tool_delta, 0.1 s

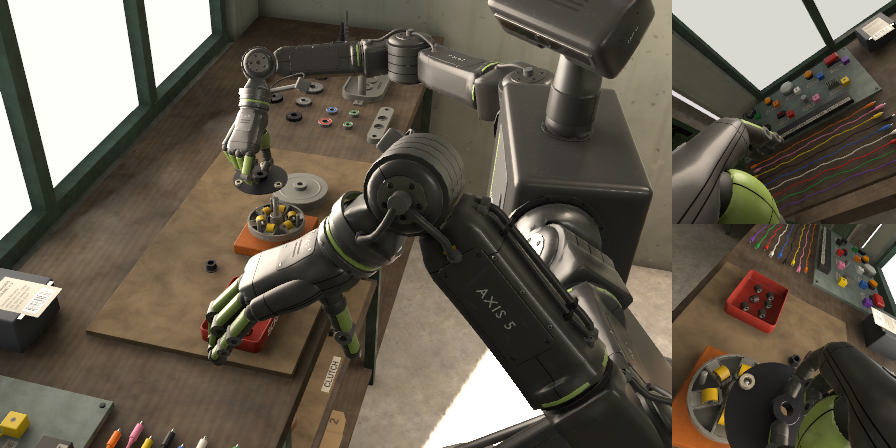R -140 843 1291, 15 99 -5, -40 2 -92, 13, tips 17 27 107, 17 65 108, 6 45 63, -10 42 56, -22 42 51. L -38 519 520, 0 100 0, 99 0 -12, 96, tips 15 12 123, 21 -106 124, 4 -106 125, -13 -107 122, -28 -104 102. Base. Camera 976, 1 59 81, 100 -1 0

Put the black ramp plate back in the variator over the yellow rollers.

R523513502503500482487t500509496i502488494m500500501r500500500l500500500 L500500500500500500500 B500500500
